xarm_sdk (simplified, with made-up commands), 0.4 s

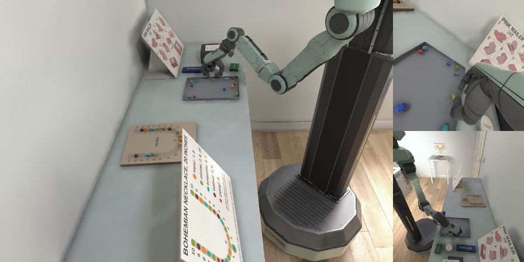R 155 -627 28, 0 0 -100, 63 -78 0, 12, tips 22 35 129, 23 78 131, 8 52 89, -13 49 80. Base. Camera 1071 451 859, -44 -62 -65, -77 63 -8
arm.set_servo_cartesian([155.2, -627.0, 28.4, 179.9, -0.1, 39.0])
arm.set_gripper_position(86)
arm.move_thumb(21.9, 34.6, 128.5)
arm.move_index(23.4, 78.2, 130.5)
arm.move_middle(8.1, 52.4, 89.3)
arm.move_ring(-13.0, 48.6, 79.6)
base.move(0.0, 0.0, 0.0)

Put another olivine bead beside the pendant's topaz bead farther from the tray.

arm.set_servo_cartesian([156.6, -626.3, 6.9, 179.8, -0.1, 39.0])
arm.set_gripper_position(33)
arm.move_thumb(21.9, 39.6, 128.5)
arm.move_index(23.4, 72.2, 130.6)
arm.move_middle(8.1, 52.4, 89.4)
arm.move_ring(-13.1, 48.6, 79.7)
base.move(0.3, 0.1, 0.0)
